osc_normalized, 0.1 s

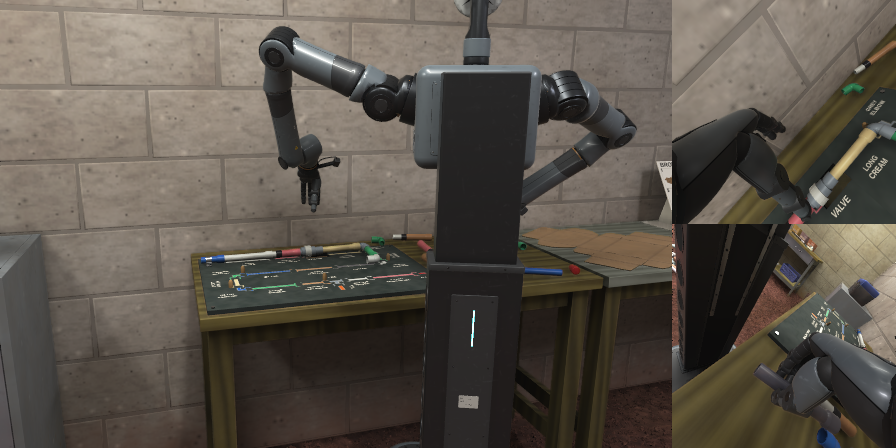R 229 -53 60, 0 0 -100, -52 85 0, 13, tips 16 28 123, 24 57 124, 6 57 124, -13 40 59. L 385 452 181, 0 1 -100, -99 -13 0, 96, tips 17 13 122, 29 -106 123, 6 -107 125, -18 -107 121. Base. Camera -1418 182 543, 97 11 -23, 11 -99 0

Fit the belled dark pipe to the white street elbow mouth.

[0.102, 0.051, 0.036, -0.001, -0.001, 0.097, 1.00, 0.000, 0.000, 0.000, 0.000, 0.000, 0.000, 0.000, 0.000, 0.000, 0.000, 0.000, 0.000, 0.000, 0.000, 0.000, 0.000, 0.000, 0.000, -1.00, 0.000, 0.000, 0.000, 0.000, 0.000, 0.000, 0.000, 0.000, 0.000, 0.000, 0.000, 0.000, 0.000, 0.000, 0.000]
